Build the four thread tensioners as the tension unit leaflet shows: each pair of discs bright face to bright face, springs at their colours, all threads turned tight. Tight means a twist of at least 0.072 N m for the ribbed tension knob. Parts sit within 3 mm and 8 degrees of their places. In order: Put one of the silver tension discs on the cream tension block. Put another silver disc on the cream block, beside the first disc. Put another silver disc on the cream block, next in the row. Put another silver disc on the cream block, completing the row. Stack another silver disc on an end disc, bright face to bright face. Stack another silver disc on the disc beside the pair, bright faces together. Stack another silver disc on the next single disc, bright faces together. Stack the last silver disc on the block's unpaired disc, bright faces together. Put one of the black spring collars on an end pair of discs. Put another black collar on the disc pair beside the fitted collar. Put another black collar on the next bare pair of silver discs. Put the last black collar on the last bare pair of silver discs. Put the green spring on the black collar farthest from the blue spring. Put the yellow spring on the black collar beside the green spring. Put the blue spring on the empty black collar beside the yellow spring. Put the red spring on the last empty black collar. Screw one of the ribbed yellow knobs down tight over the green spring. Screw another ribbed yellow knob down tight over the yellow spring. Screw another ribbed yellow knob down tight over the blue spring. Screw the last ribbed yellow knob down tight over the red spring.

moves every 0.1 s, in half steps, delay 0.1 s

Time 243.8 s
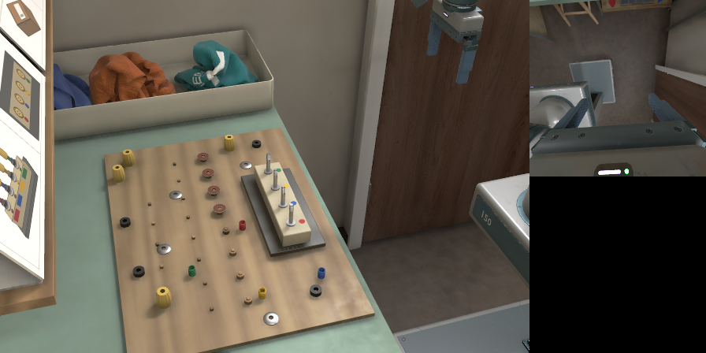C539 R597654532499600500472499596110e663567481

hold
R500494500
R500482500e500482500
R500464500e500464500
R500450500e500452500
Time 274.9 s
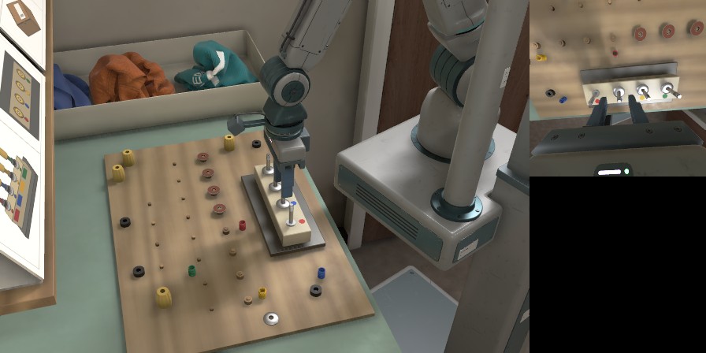C539 R513686478500600500474500597038e561556496

R492500419
R489522404
R489534397
R491536396
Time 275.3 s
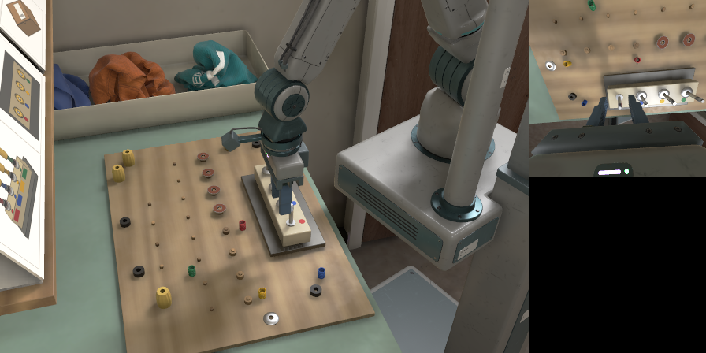C539 R511688460500600500474500597038e556560487

R491538396
R491538396
R491536396
R490536398
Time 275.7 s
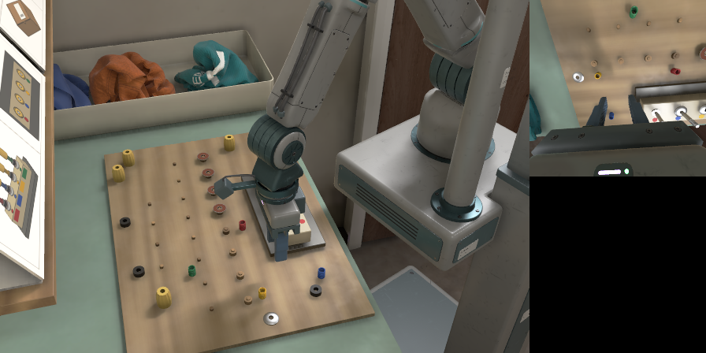C539 R509696438500600500474500597038e550569474

R492536405
R491536415
R494530437e493536454
R496524462
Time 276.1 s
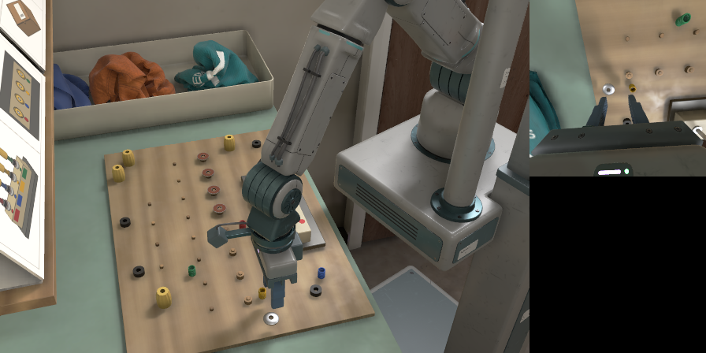C539 R508702422500600500474500597038e547576464

R498516482
R500512493
hold
hold
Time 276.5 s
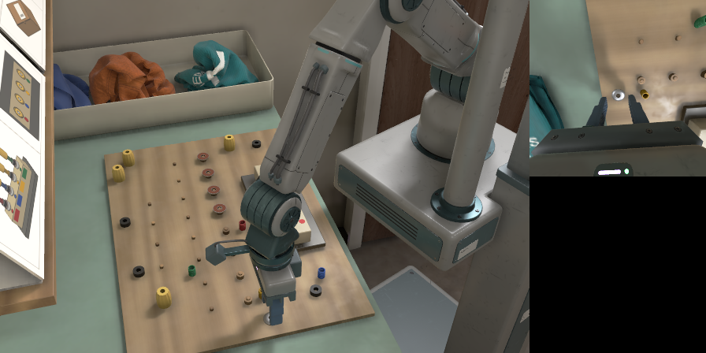C539 R507706418500600500474500597038e546580460

hold
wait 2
R498514501
R497526502
R497528502
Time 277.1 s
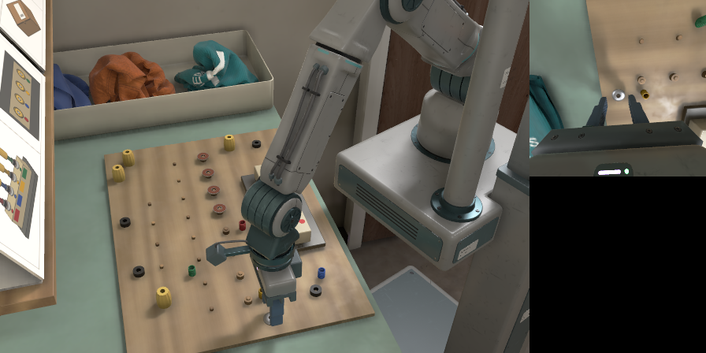C539 R507707419500600500474500597038e545582459

R498518501
hold
R501504502
hold
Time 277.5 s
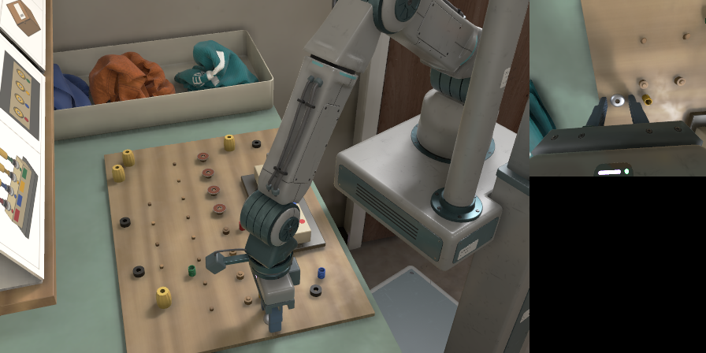C539 R507711419500600500474500597038e544583458

R500500500500500500482
hold
hold
hold
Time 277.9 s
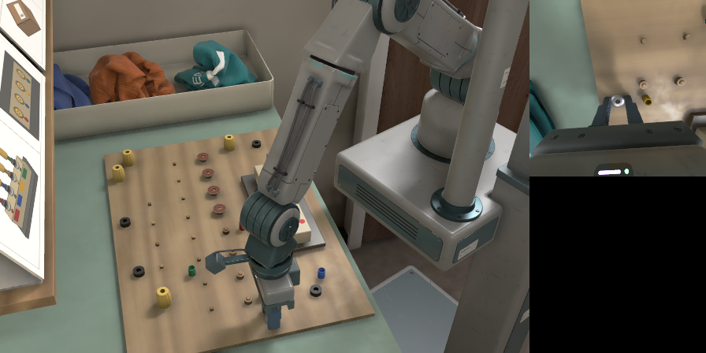C539 R507711419500600500474500597025e544583458

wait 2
R501482502
R502462506
R505442526
R510434548
R515438574
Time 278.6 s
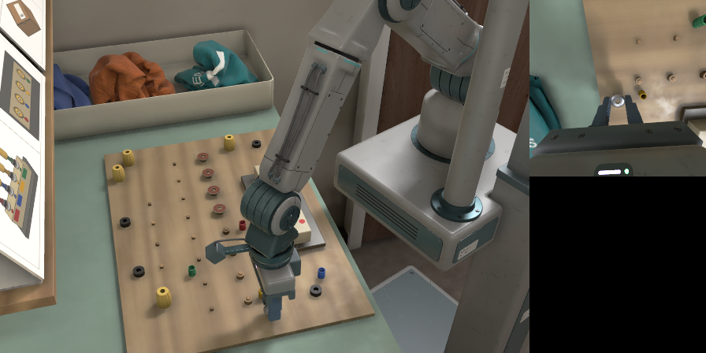C539 R507704421500600500474500597025e547579461

R519448590
R520456599
R520458602
R520460602
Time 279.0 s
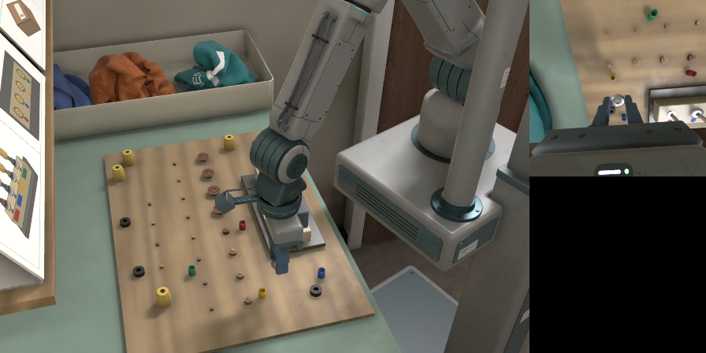C539 R511692440500600499474500597025e554564478

R520462599
R519468590
R519476579
R513490559
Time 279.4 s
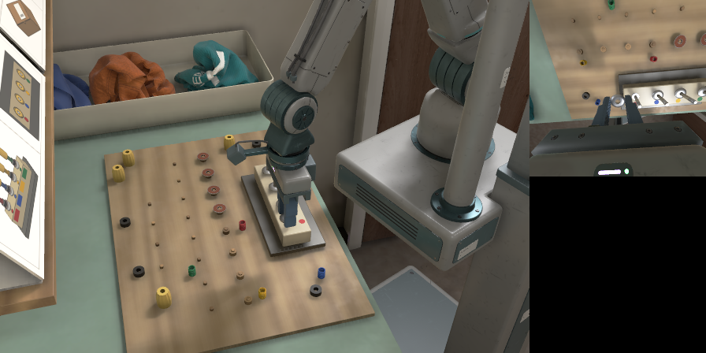C539 R515686458500600500474500597025e560558487

R508502541
R504512521
R502514511
R502512503
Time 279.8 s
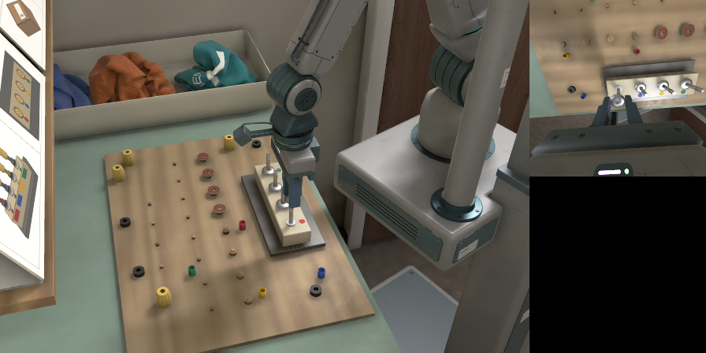C539 R517686467500600500474500597025e562556492

R500508500
hold
hold
hold
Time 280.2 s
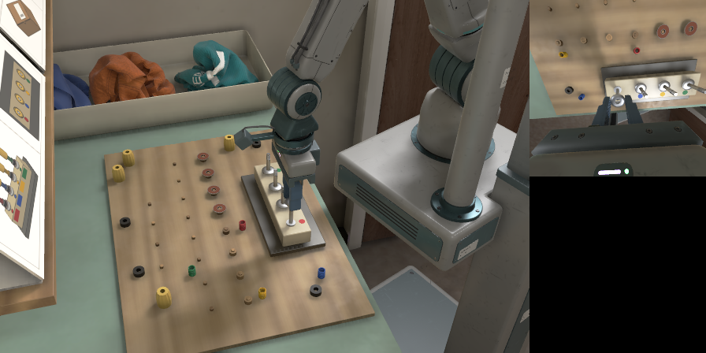C539 R517687467500600500474500597025e561557491

R500504500
R497508499
R497510499
R500512500
R503520501
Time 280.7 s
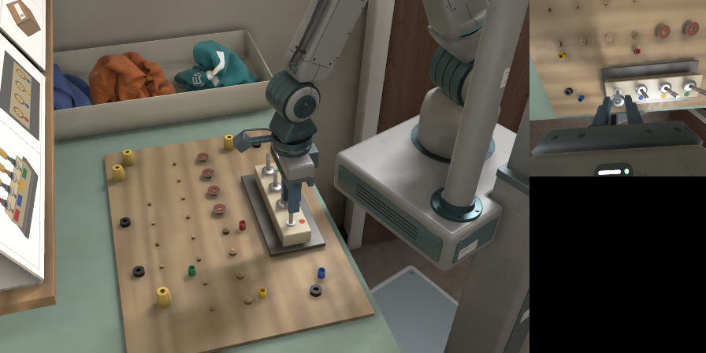C539 R516689467500600500474500597025e559558491

R500532500
R498540501
R500540500
R500534500
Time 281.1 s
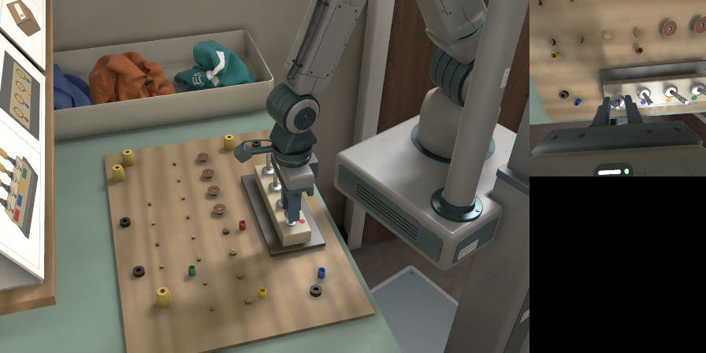C539 R516696467500600500474500597025e554561488

R500524500
R500514500
hold
R500502500
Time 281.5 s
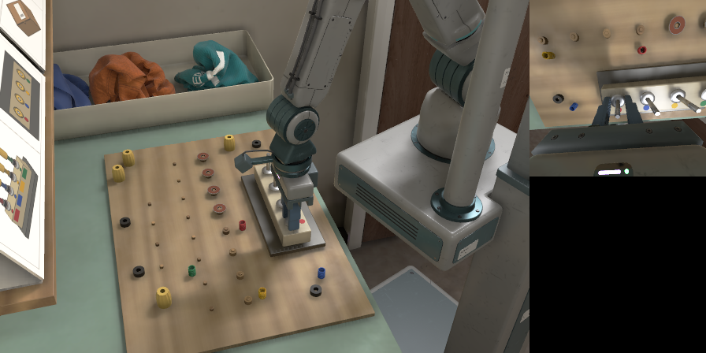C539 R516700467500600500474500597025e551563487

hold
hold
R500502500500500500510
hold
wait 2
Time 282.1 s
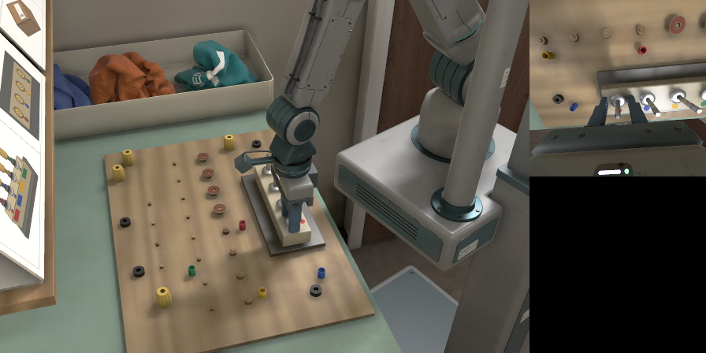C539 R516700467500600500474500597035e551563486

hold
hold
R500480500
R500458500500500500503
R498432504
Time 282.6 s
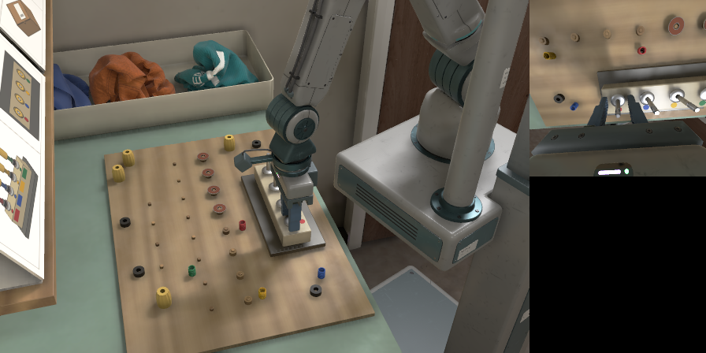C539 R516696467500600500474500597038e554561488

R494424509
R478438529
R462466551
R446498574499500498500e478506524
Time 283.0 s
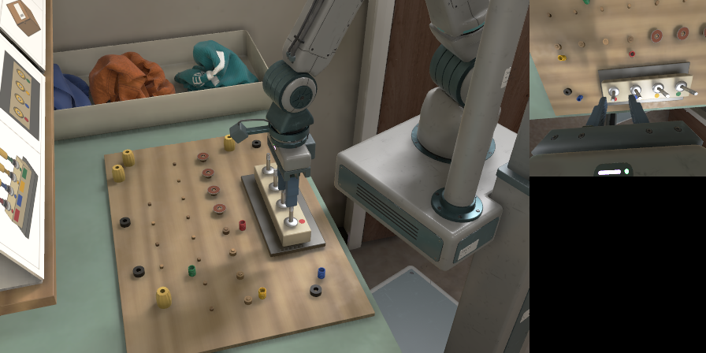C539 R512684472500600500474500597038e561556495

R435516584e459516525
R434528589
R434528589
R435528591
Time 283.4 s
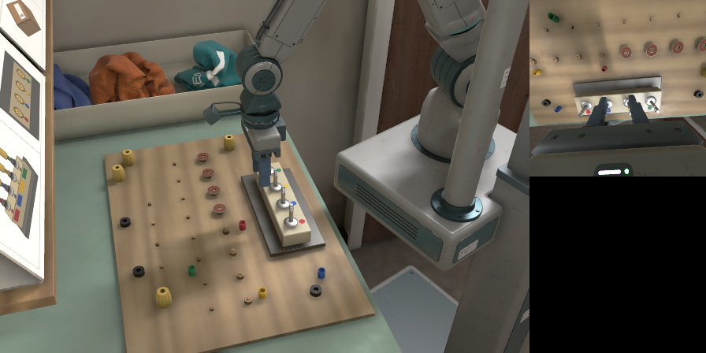C539 R499689490501600500474501597038e551560501

R434528589
R434530589
R434530589
R435528591
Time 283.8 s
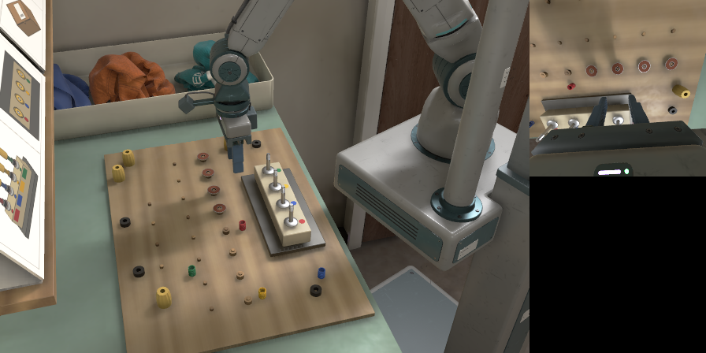C539 R486694508501600500474500597038e540568510

R434528589
R436528585
R443530576499500503500
R459526558
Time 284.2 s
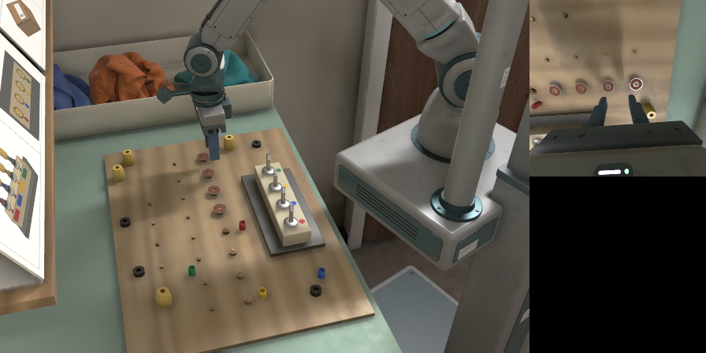C539 R473700525501600500474500597038e531577519

R472522538
R485516517
R494514506
hold
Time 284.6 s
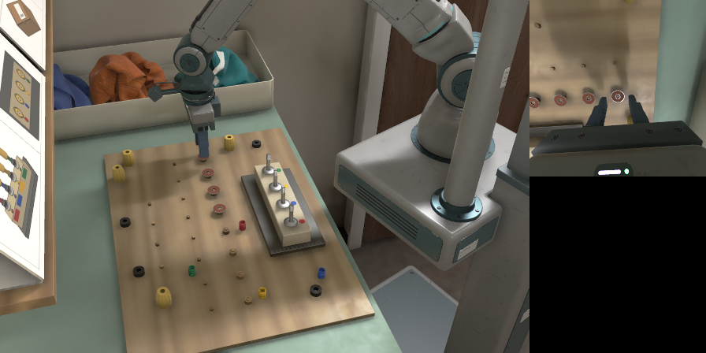C539 R469704530500600500474500597038e529581523

hold
hold
R502510499
R502522499
R502524499
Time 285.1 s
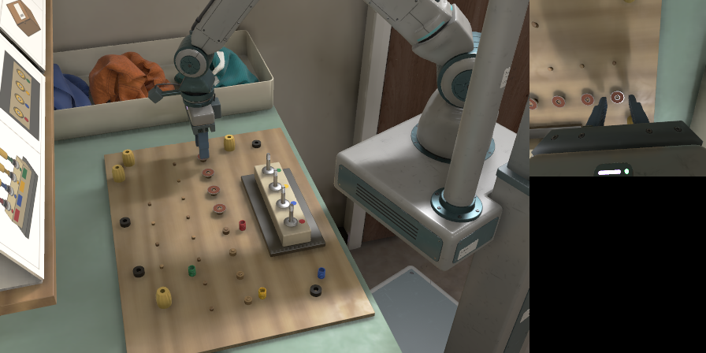C539 R470706530500600500474500597038e527582523

R500516500
hold
R500502500
hold
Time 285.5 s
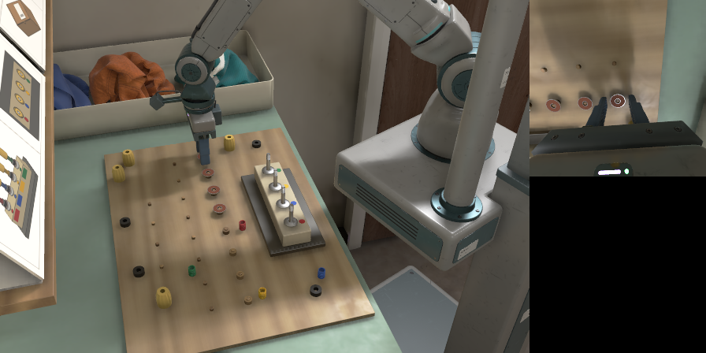C539 R470709530500600500474500597038e526583523

R500500500500502500482
hold
hold
hold
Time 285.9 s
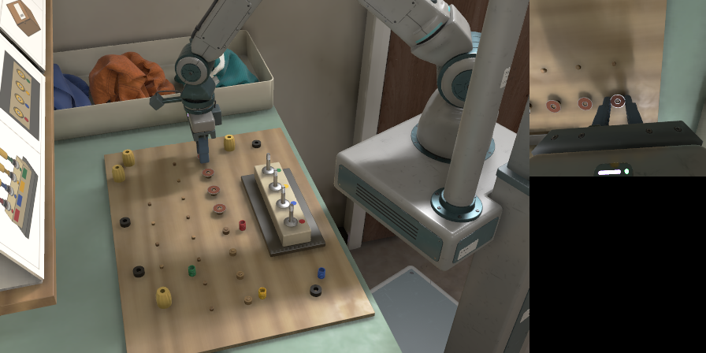C539 R469709530500600500475500597025e526583523

R500500500500500500495
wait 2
R502480499
R505458497
R525438483
R548432468
R572436453
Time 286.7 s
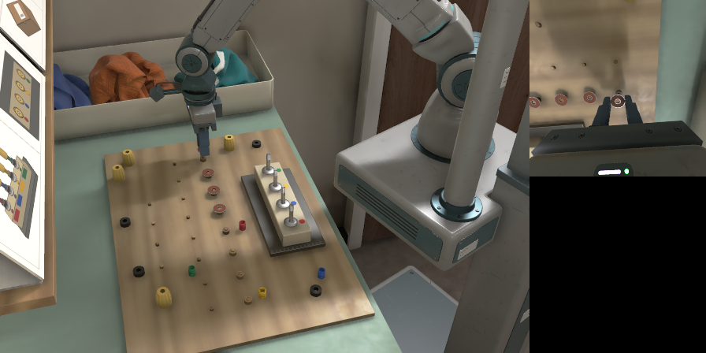C539 R473700528499600500475500597025e533575521

R583446445
R591454442
R591458442501498497500
R586462445
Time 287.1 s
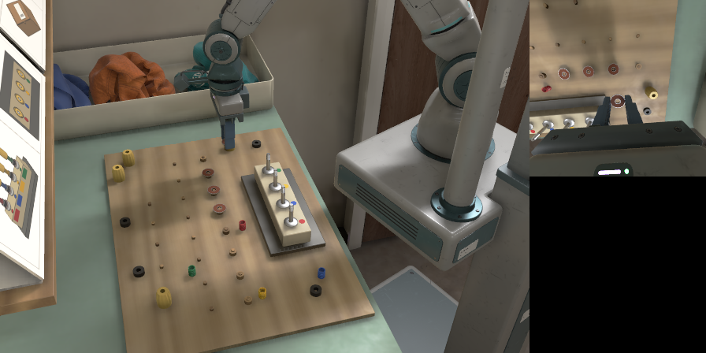C539 R489689517499600500475500597025e548562514

R577470449
R560484460
R543498474
R523510485
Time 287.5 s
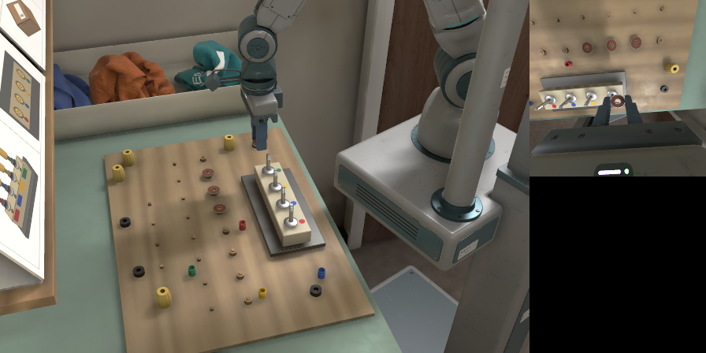C539 R504684508500600500474500597025e558556510

R512514492e495502489
R503512498
R500508500
R501506502
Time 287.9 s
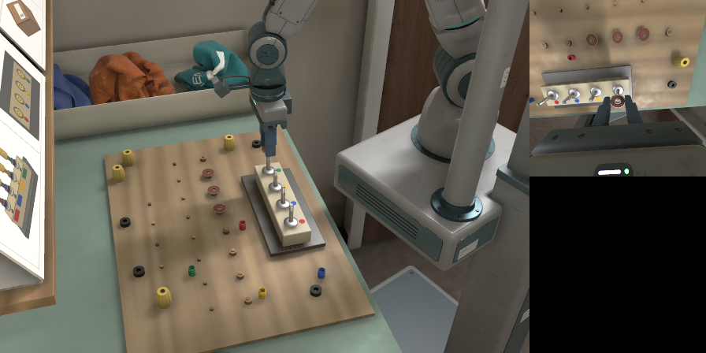C539 R506687506500600500474500597025e557557509

hold
R500500500
hold
hold
R500502500
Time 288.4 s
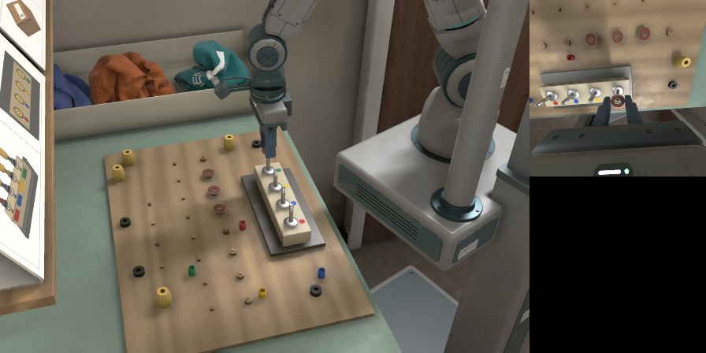C539 R506687506500600500474500597025e556557509

R500504500
R500508500
R501512502
R501520502
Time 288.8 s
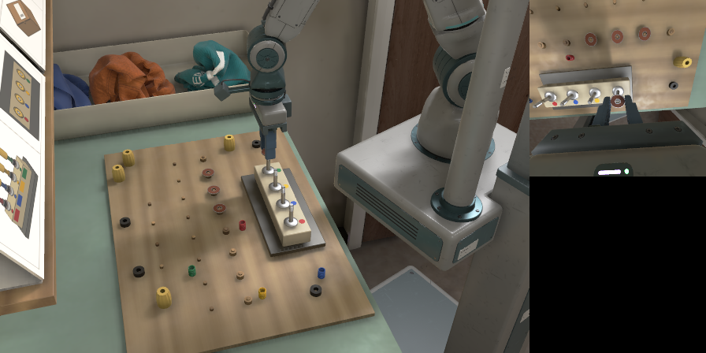C539 R506689506500600500474500597025e555558509

R500528500
R500534500
R500536500
R500536500
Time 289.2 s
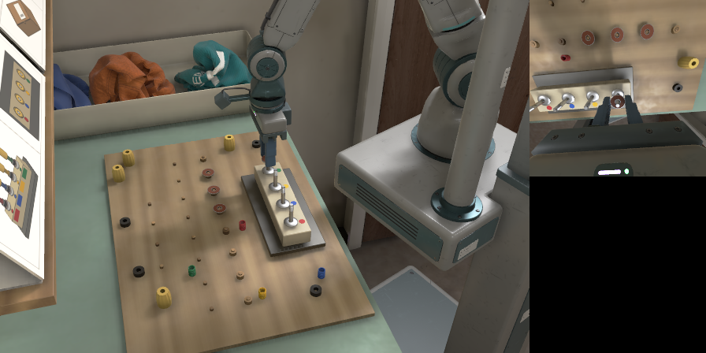C539 R506695506500600500474500597025e550561509

R500524500
R500512500
hold
R500502500
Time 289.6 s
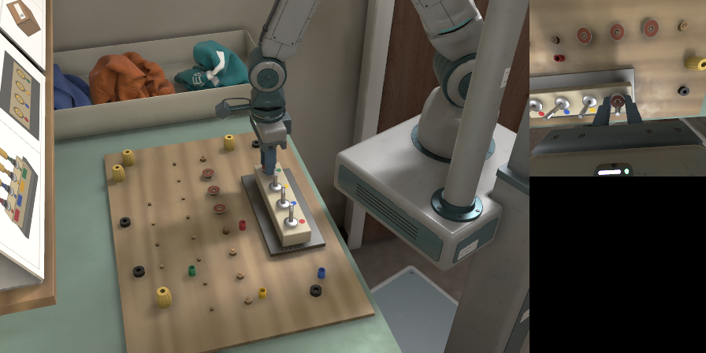C539 R506698506500600500474500597025e547563509

hold
hold
R500500500500500500510
hold
hold
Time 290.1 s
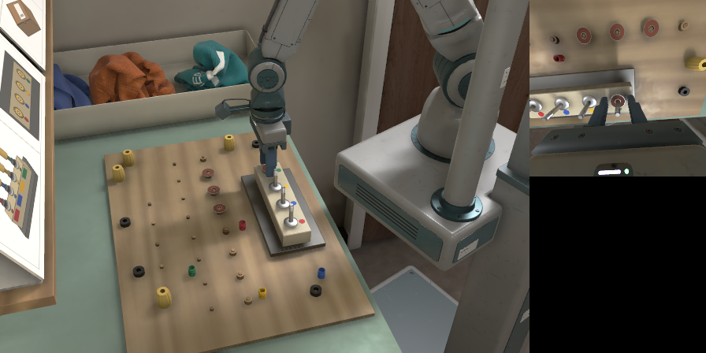C539 R506699506500600500474500597035e547563509

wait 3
R500478500
R498456501500500500503
R494436502
R484434505
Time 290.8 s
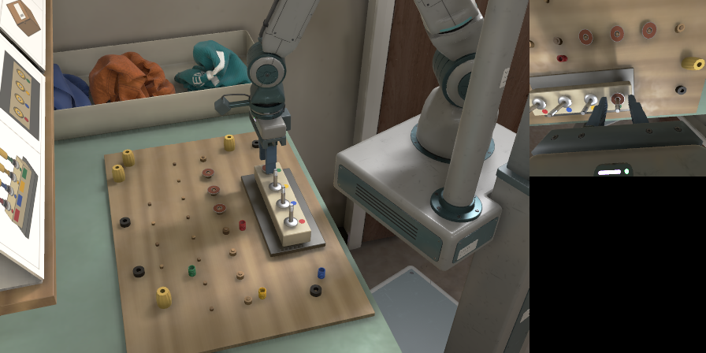C539 R506693506500600500474500597038e553559509

R456460513
R428496521
R407532526
R401550527
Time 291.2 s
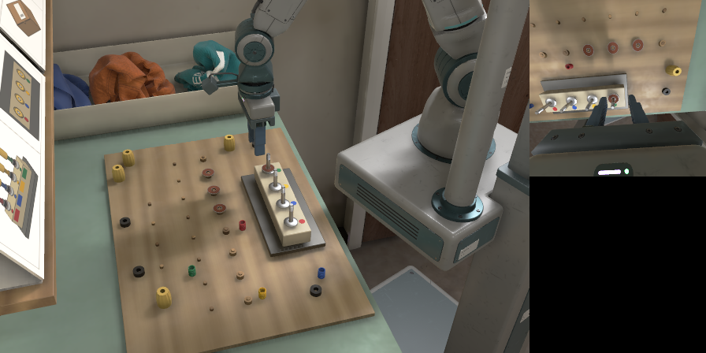C539 R498686509500600500474500597038e552559510

R403558528
R412560527
R436554519499500503500
R462544511
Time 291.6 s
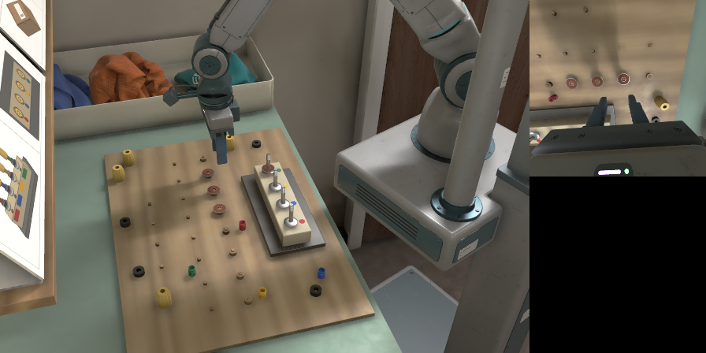C539 R477698515501600500474500597038e533575514

R483530504
R494518502
R500508500
hold
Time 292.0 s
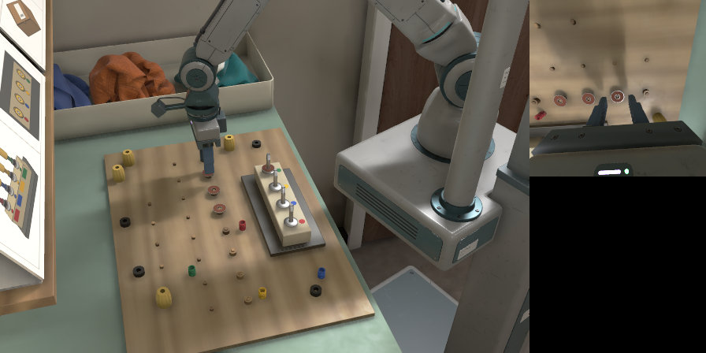C539 R473704516500600500474500597038e530578515

hold
hold
R502512499
R502524499
R502526499
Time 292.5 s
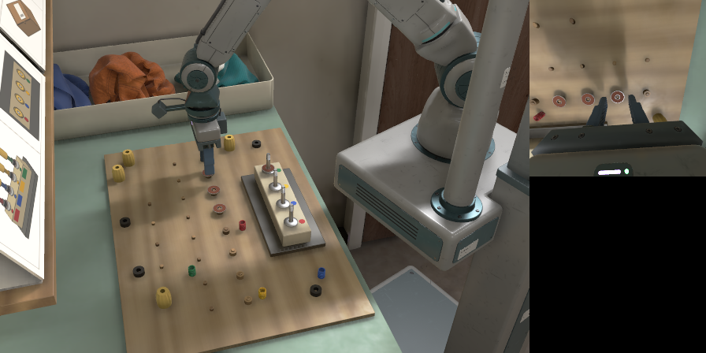C539 R474705516500600500474500597038e528579515

R500518500
hold
hold
hold
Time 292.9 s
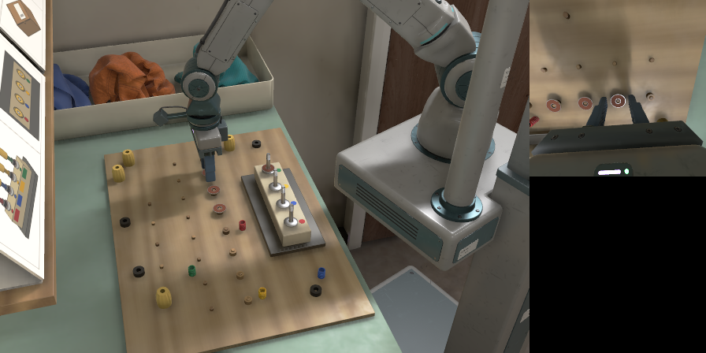C539 R473709515500600500474500597038e527581515

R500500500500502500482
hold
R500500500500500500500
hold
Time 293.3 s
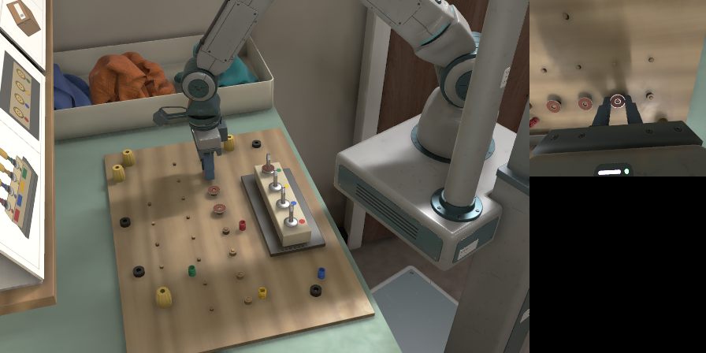C539 R473709515500600500474500597025e527581515

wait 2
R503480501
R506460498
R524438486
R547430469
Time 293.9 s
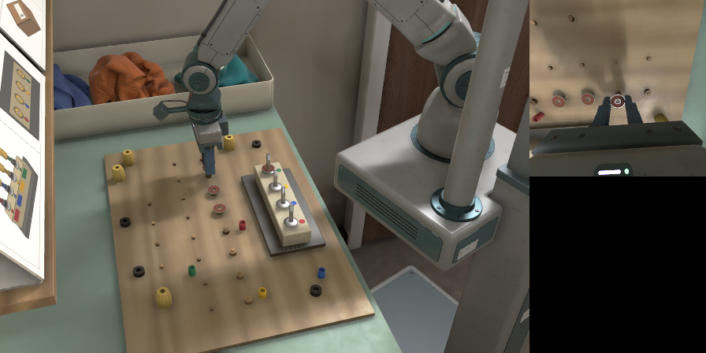C539 R475702515500600500474500597025e532576514

R570434454
R586446448
R591454445
R589456446
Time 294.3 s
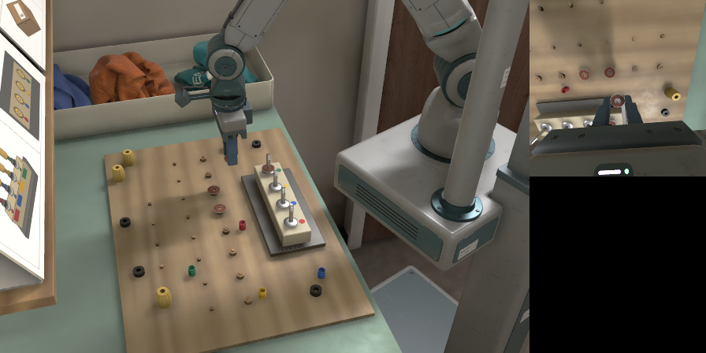C539 R489691506499600500474500597025e542566510

R586462448
R577470454
R559486463
R540498473
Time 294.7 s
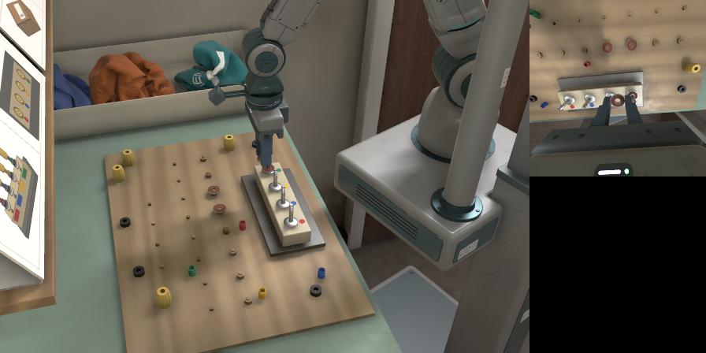C539 R507684495499600500474500597025e559556505

R522508486
R510512493
R503512498
R500510500
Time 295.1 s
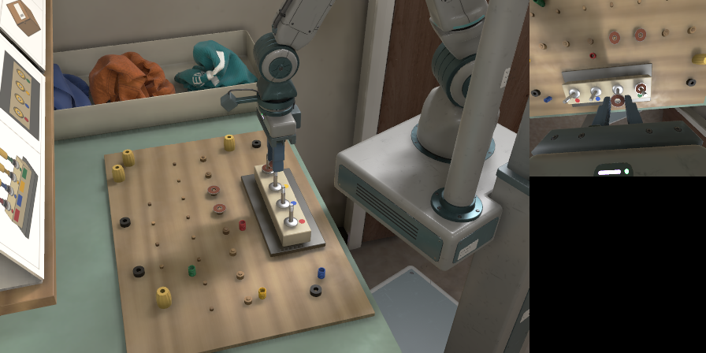C539 R509686493500600500474500597025e559556504

hold
hold
hold
R503502501
R503504501
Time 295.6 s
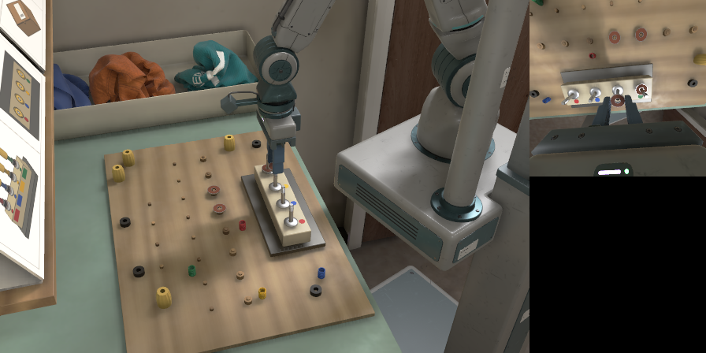C539 R509687493500600500474500597025e558556504

R503504501
R501504502
R501506502
R500510500
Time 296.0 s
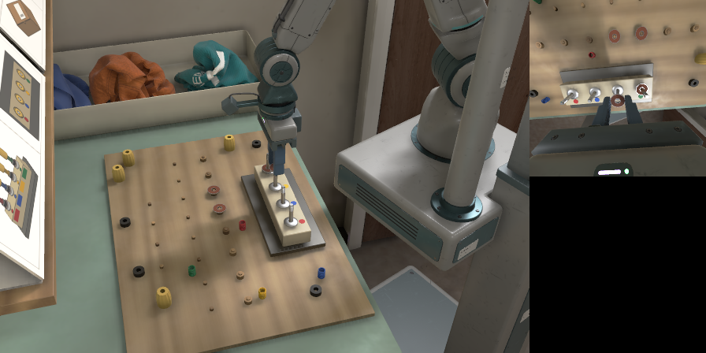C539 R510688493500600500474500597025e558557504

R500518500
R500528500e477514487
R500534500e471518485
R500538500e466520489
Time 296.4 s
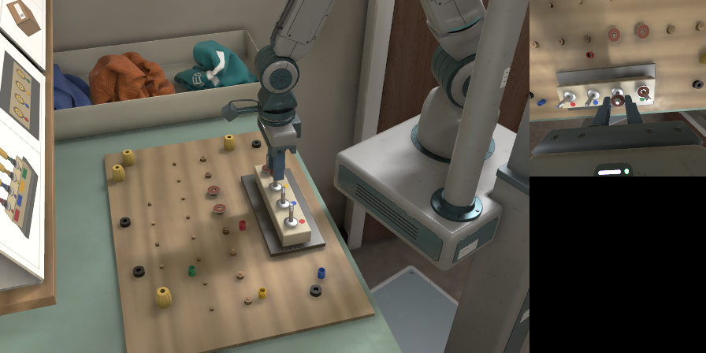C539 R510693493500600499474500597025e554559502

R501534502e471518495
R501522502e481514496
R500512500e489508498
Re493504500
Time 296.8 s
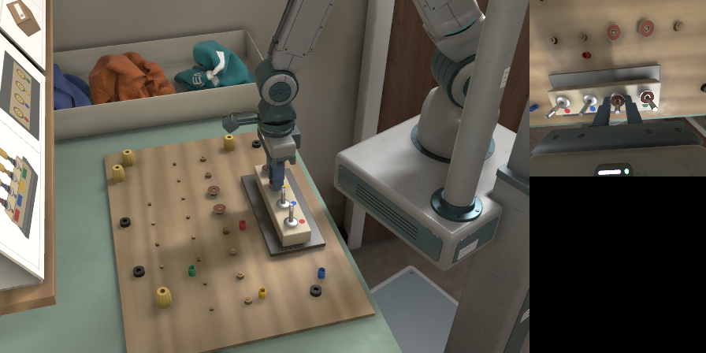C539 R510698493500600499474500597025e549562501

R500502500502500499500
hold
hold
hold
